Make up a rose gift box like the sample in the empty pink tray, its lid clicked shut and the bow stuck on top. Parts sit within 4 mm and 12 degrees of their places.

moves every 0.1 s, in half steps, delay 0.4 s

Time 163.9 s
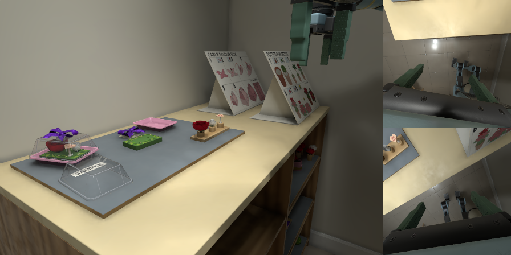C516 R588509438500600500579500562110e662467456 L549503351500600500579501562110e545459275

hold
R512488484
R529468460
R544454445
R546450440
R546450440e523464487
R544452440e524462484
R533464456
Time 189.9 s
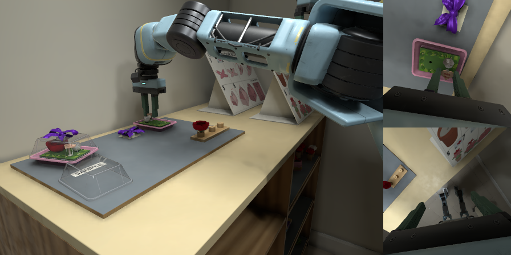C516 R593493456500600500590500543110e666456475 L463554469500600500415500552031e501489403

L505474497499500498520e497496495
L520482482
L537490465498502501500
L548490456
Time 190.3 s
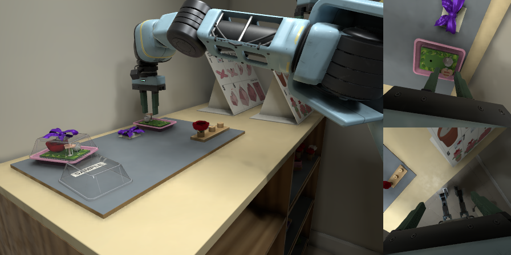C516 R593493456500600500590500543110e666456475 L463549469500600500415500552043e502487403

L552490454500504500500
L560490447
L573490435499504498500
L586490425499506498500
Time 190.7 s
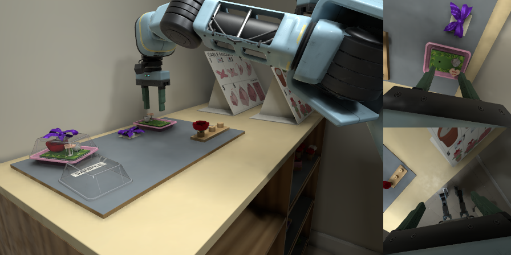C516 R593493456500600500590500543110e666456475 L470547463499600499415500553056e497481392

L592492419e485488414
L590496420499504498500e487496417
L581498428e491500433
L564502442497502499500e494504453
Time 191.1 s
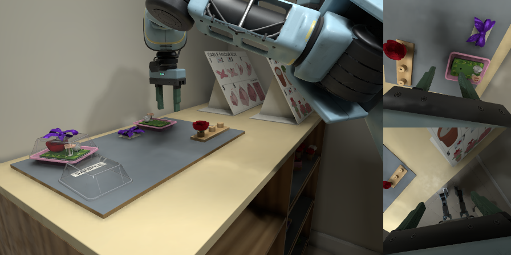C516 R593493456500600500590500543110e666456475 L488545448500600500417500556056e493474375

L541506460e496506472
L521506481
L508504493
hold
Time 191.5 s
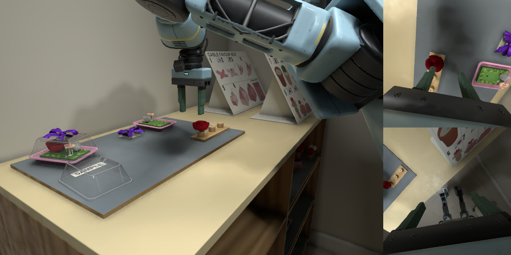C516 R593493456500600500590500543110e666456475 L503545435500600500418500558056e491474360

hold
L500500500
hold
hold
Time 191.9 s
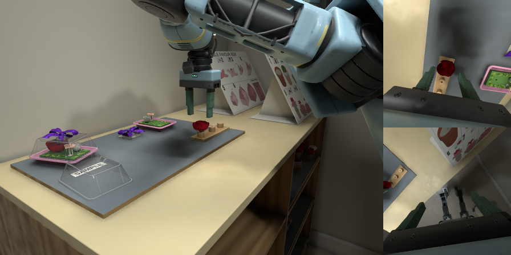C516 R593493456500600500590500543110e666456475 L505545432500600499418501558056e491474359

L503510498
L504522495503500501500
L502532496
L501536497
L500528500
L500516500
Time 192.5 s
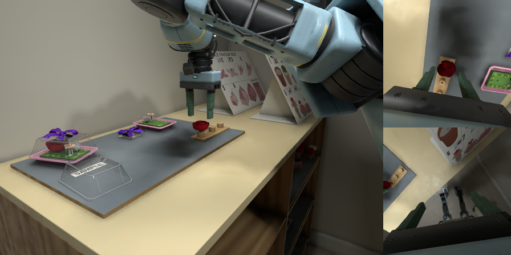C516 R593493457500600500590500543110e666456475 L506548432500600500418500558056e491475358

L500506500
hold
hold
L500500500500500500475
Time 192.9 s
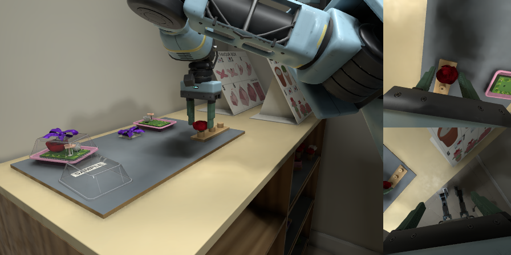C516 R593493457500600500590500543110e666456475 L506554432500600500418500558056e490477359

hold
hold
hold
hold
hold
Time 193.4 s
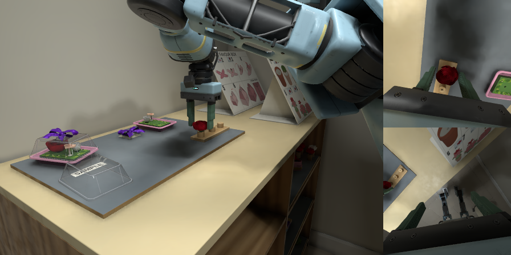C516 R593493456500600500590500543110e666456475 L506554432500600500418500558045e490477359

hold
L500488500
L500476500498500501500
L500470500
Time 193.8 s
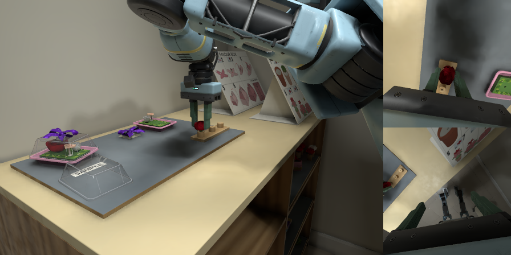C516 R593493456500600500590500543110e666456475 L506554432500600500418500558032e490477359

L498472504500494500500
L479480516500466500500
L462486534499436498500
L454490540499422498500
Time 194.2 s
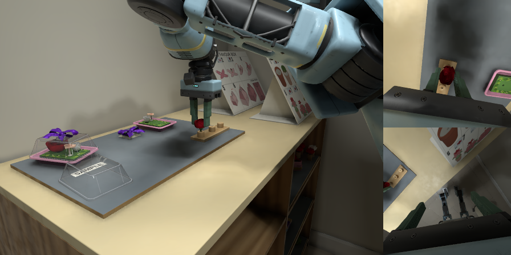C516 R593493456500600500590500543110e666456475 L506550432499600500418500558032e491475359

L452490541500422500500e508490534
L452492541500422500500e508494537
L451494542500422500500
L451496542500424500500
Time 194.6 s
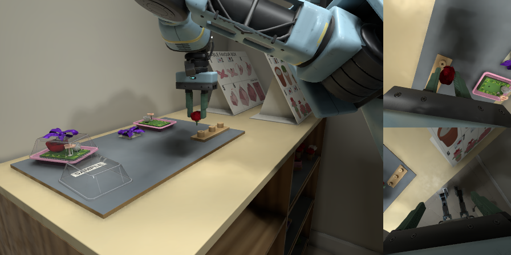C516 R593493456500600500590500543110e666456475 L499546437500600500402500522032e492472363

L449498543500424500500
L447498544500426500500
L447498544500430500500
L449502543500440500500
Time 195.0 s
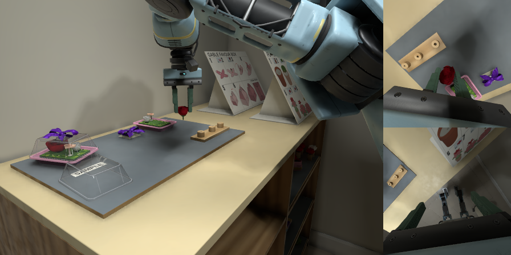C516 R593493456500600500590500543110e666456475 L489544446500600500407500464032e494470372

L452504541500452500500e509522552
L463506533501472502500e503526542
L475508521501490502500e501522525
L487504510e500512512
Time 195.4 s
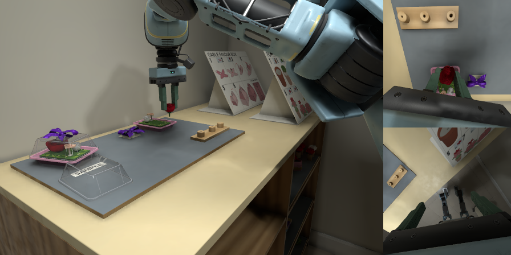C516 R593493456500600500590500543110e666456475 L477544456501600500437500423032e498471384

Le499504503
hold
hold
hold
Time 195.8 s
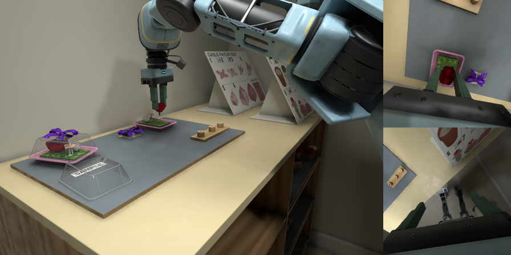C516 R593493456500600500590500543110e666456475 L471545461500600500447500415032e498476390

hold
L500504500
L500508500
L502512499
L502512499
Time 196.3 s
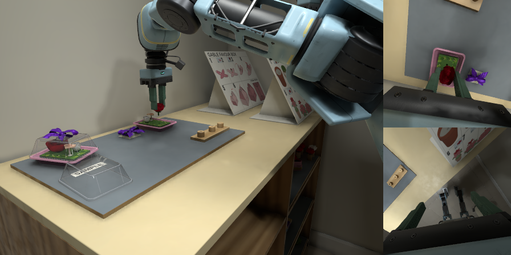C516 R593493456500600500590500543110e666456475 L471545461500600500447500415032e498476390

L500512500
L500510500
L500510500
L500512500
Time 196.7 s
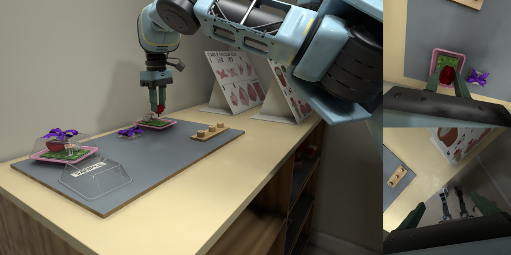C516 R593493456500600500590500543110e666456475 L472547461500600500447500415032e498476390

L500512500
L500512500
L500512500500498500500
L500512500
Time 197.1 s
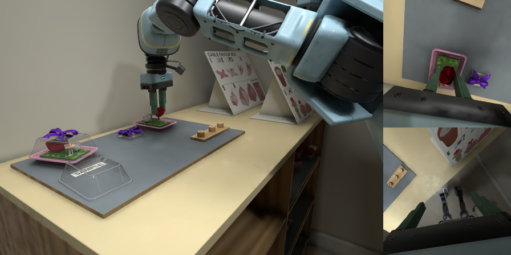C516 R593493456500600500590500543110e666456475 L472550461500600500447500415032e498477390

L500512500
L500512500
L500510500
L500510500
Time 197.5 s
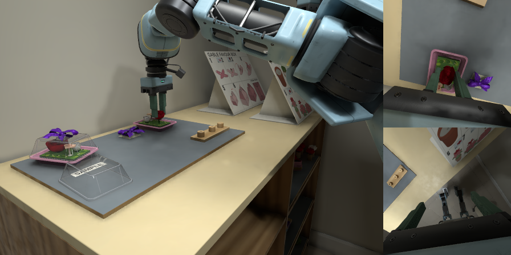C516 R593493456500600500590500543110e666456475 L472552461500600500448500415032e497478391

L500508500
hold
L500500500
hold
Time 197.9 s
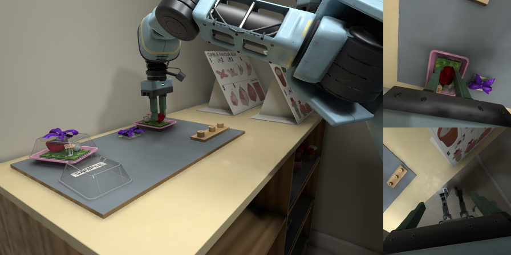C516 R593493456500600500590500543110e666456475 L472555461500600500448500415032e497479391

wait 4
L500500500499500498522
L502498499
L500488500
L500474500
L500466500
L499468491500502500534
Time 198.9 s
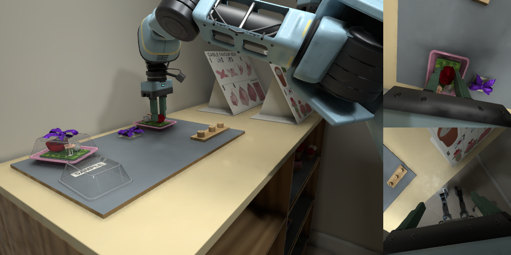C516 R593493456500600500590500543110e666456475 L472555461500600500448500415039e497479391

L488476447500504500500
L474484399500506500500
L470490376500508500500
L471494374500510500500
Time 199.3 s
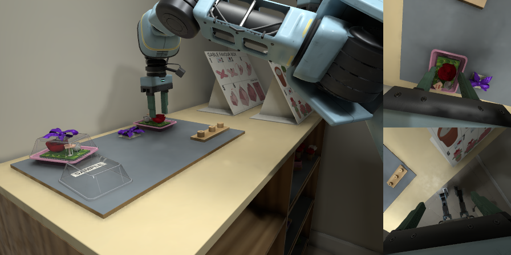C516 R593493456500600500590500543110e666456475 L472549460500600500448500415061e498476390

L472494375500508500500e477522372
L471496374498508501500e483538371
L468498373498508501500e491554376
L470498376498508501500e498574381
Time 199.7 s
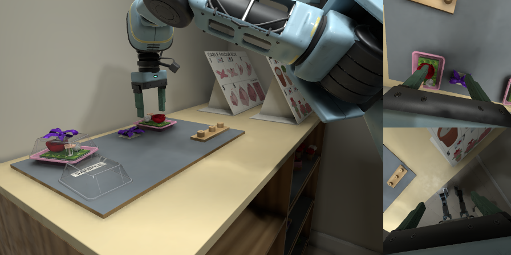C516 R593493456500600500590500543110e666456475 L467546439500600500443500418088e492474366

L473498389498506501500e500600401
L476500403497506499500
L478502414497504499500
L481502419498504501500e513628471
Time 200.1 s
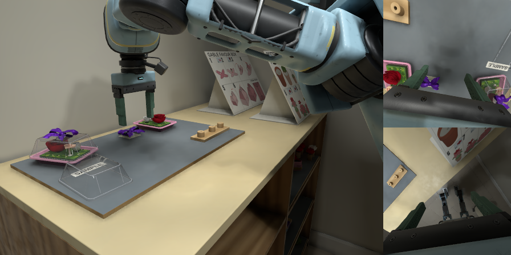C516 R593493456500600500590500543110e666456475 L461546412500600500438500421088e489486338

L481502419e519598477
L480502417497502499500e521554472
L480502417497502499500e522522462
L481504416498502501500e524506454
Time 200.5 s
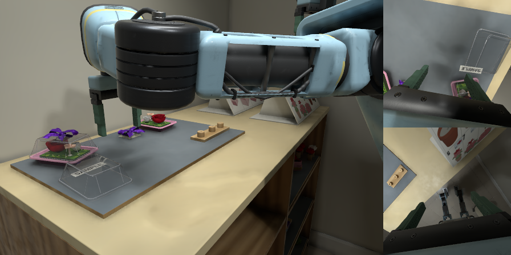C516 R593493456500600500590500543110e666457475 L456546393500600501435501424088e491514326

L483504422498502501500e523502456
L487506441e517500469
L491506464
L495504484
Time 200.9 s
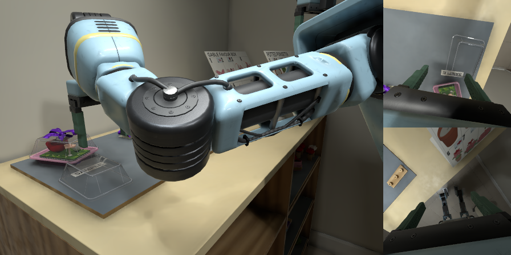C516 R593493456500600500590500543110e666456475 L452546375501600500433501425088e496523318

hold
L500500500
hold
hold
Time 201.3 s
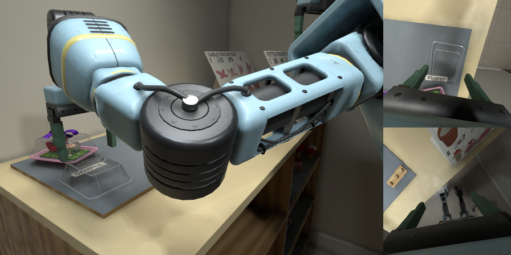C516 R593493456500600500590500543110e666456475 L450548364500600500433500426088e499523314

L505516509500496500500e503496494
L507532517500490500500e506492487
L505538513e506492487
L503534505e506492487
L500524500e507498489
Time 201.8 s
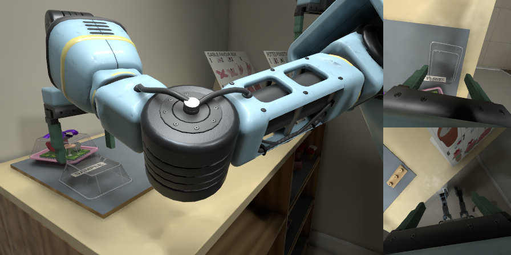C516 R593493456500600500590500543110e666456475 L451550365500600500435500424088e499523313

L500514500e504502495
L500508500e504502495
hold
hold
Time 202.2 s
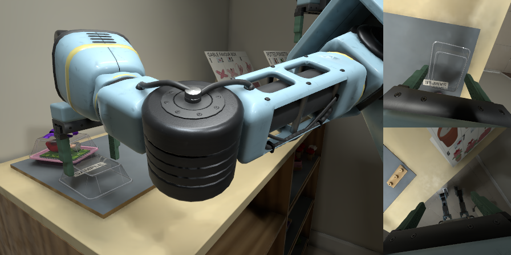C516 R593493456500600500590500543110e666456475 L451556366500600499436500423088e500521311

L500498500500500500481
hold
hold
hold
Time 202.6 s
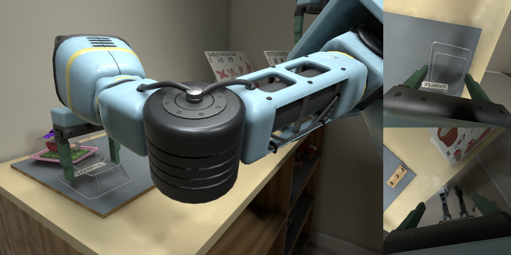C516 R593493456500600500590500543110e666456475 L451557366500600500436500423088e501522311

hold
hold
hold
L500488500
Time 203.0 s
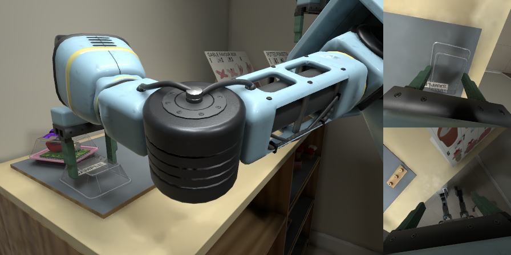C516 R593493456500600500590500543110e666456475 L451557366500600500436500423071e501521311

L500472500503500501500
L500448500
L500430500500500500500e489474509
L501422502e487464510
L501424502e489462509
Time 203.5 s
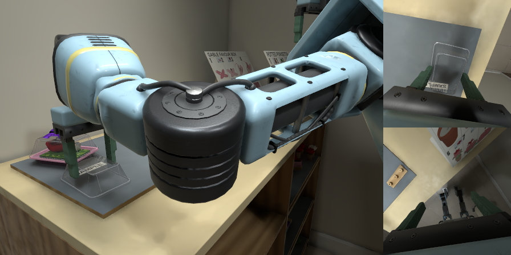C516 R593493456500600500590500543110e666456475 L451555366500600500436500423070e500521311

L500444500e493466504
L501470506500506500500e495474503
L507488535498540501500e488476516
L511494567498576501500
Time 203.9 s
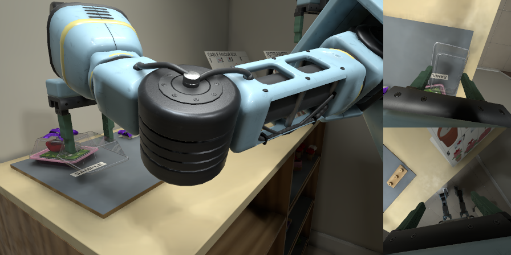C516 R593493456500600500590500543110e666456475 L451540366500600501436500423070e498515313

L514496580500586500500
L514498575500582500500
L512500572501578502500
L513500571501578502500
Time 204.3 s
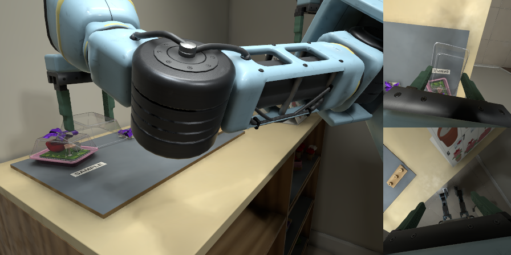C516 R593493456500600500590500543110e666456475 L452534371500600500422500437070e495509317

L512500572500578500500
L513500574500578500500
L513502574501578502500
L513502574501578502500
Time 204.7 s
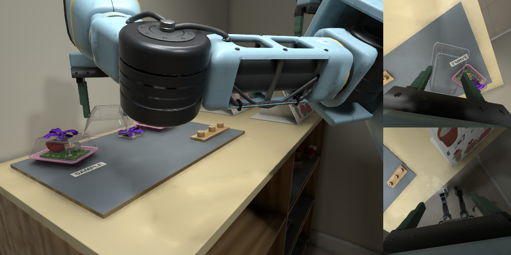C516 R593493456500600500590500543110e666456475 L455534388500600500400500494070e491504326

L513504574500576500500
L514504575500576500500
L514504575501576502500
L515504577501576502500e495490563
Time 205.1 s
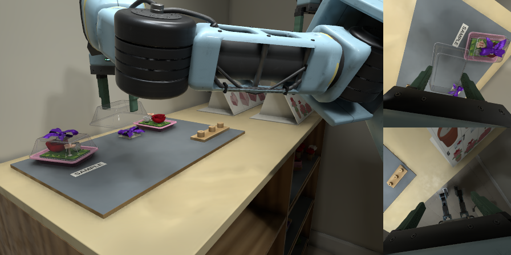C516 R593493456500600500590500543110e666456475 L457534404500600500414500551070e488498337

L513506578501574502500e497494567
L514508580500574500500e502488571
L514506580500572500500
L513506583503570501500
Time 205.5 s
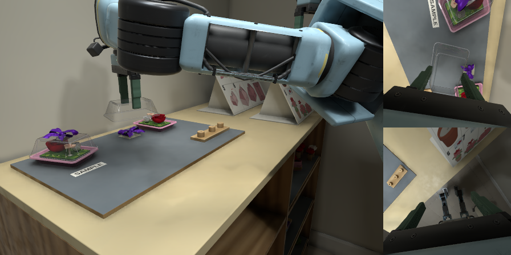C516 R593493456500600500590500543110e666456475 L460534420500600500455500589070e486494351

L516508588503568501500
L517512589501564502500
L516516588501550502500e521506585
L512518581501534502500
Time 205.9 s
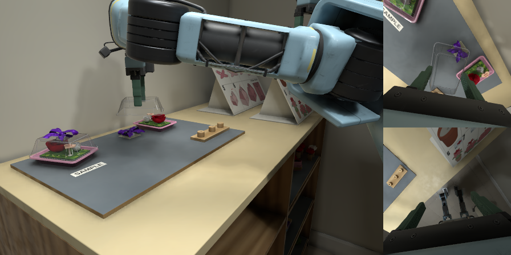C516 R593493456500600500590500543110e666457475 L463536437500600500508500600070e487491367

L509520559500518500500
L507518535
L502510515
hold
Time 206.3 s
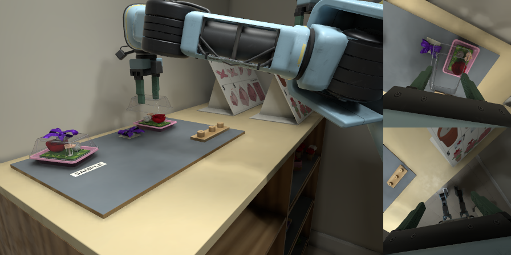C516 R593493456500600500590500543110e666456475 L466539457500600500548500587070e492491386

hold
L500500500
hold
hold
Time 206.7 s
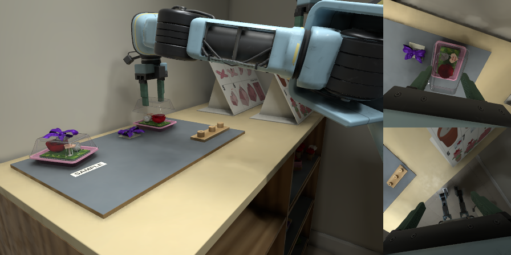C516 R593493456500600500590500543110e666456475 L467542463500600500553500585070e494492391

L500510500
L498522501
L498536501
L500544500
L500536500
L500522500
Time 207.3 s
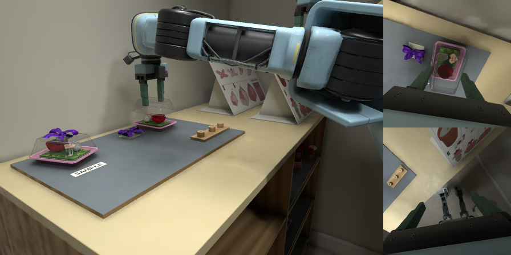C516 R593493456500600500590500543110e666456475 L467543464500600500553500585070e494493391

L500516500
L500520500
L500528500500500500507
L500534500
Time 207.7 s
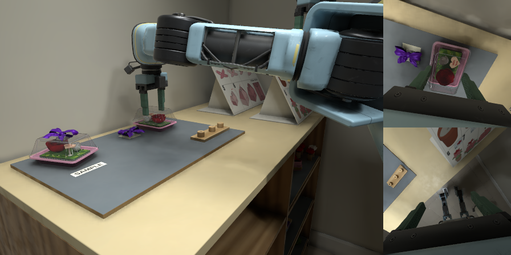C516 R593493456500600500590500543110e666456475 L467551464500600500553500585073e493495391

L499534498501500497507
L499532498
L499520498
L499506498
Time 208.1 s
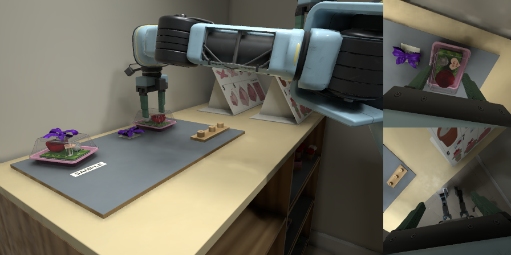C516 R594493456500600500590500543110e666456475 L467552464499600500553501585075e493495391

L499504498499500498507
Re500500500 Le499508498
hold
hold
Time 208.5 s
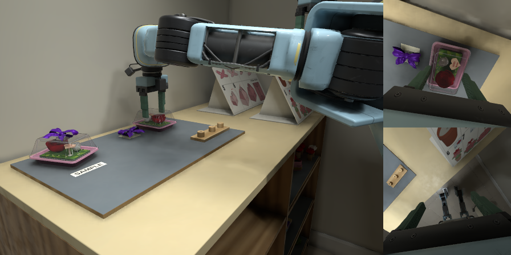C516 R594493456500600500590500543110e666456475 L467552464499600500553500585075e493495391

L500504500501500497510
L502502499500500496500
L502486499
L500468500
